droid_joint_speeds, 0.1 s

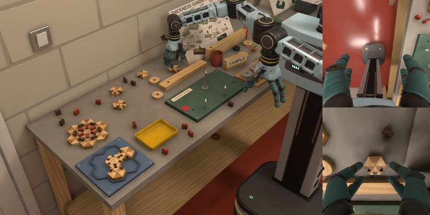R joints 87 125 -99 90 -89 78 -36, 167 -672 52, 0 0 -100, -100 -2 0, 56, tips 19 -36 131, 19 36 131, -19 36 131, -19 -36 131. L joints 105 9 -80 100 -73 99 3, 345 -51 245, 0 0 -100, 0 -100 0, 112, tips 19 66 131, 19 -66 131, -19 -66 131, -19 66 131. Torso joints 685. Base. Camera 1314 451 1001, -54 -58 -61, -72 70 -3

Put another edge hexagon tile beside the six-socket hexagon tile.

[0.02, -0.05, -0.15, -0.04, 0.00, -0.14, 0.01, 0.49, 0.000, 0.000, 0.000, 0.000, 0.000, 0.000, 0.000, 0.000, 0.000, 0.000, 0.000, 0.000, 0.00, 0.00, 0.00, 0.00, 0.00, 0.00, 0.00, 0.00, 0.000, 0.000, 0.000, 0.000, 0.000, 0.000, 0.000, 0.000, 0.000, 0.000, 0.000, 0.000, 0.000, 0.000, 0.000, 0.00]
